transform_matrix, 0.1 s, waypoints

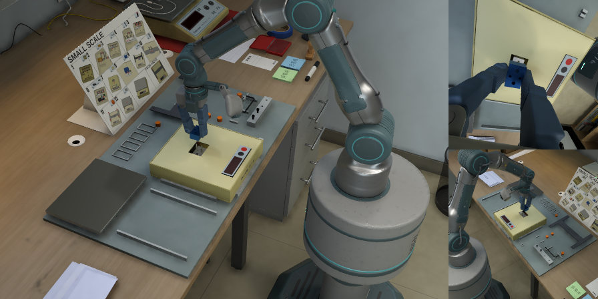R 511 85 138, -11 0 -99, -99 -6 11, 30. Base. Camera -149 1273 1259, 33 -67 -66, -89 -45 1
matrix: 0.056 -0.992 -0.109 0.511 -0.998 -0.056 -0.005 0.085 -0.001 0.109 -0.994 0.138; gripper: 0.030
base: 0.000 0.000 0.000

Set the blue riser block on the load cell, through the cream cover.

matrix: 0.021 -0.993 -0.113 0.505 -1.000 -0.022 0.005 0.091 -0.008 0.113 -0.994 0.125; gripper: 0.001
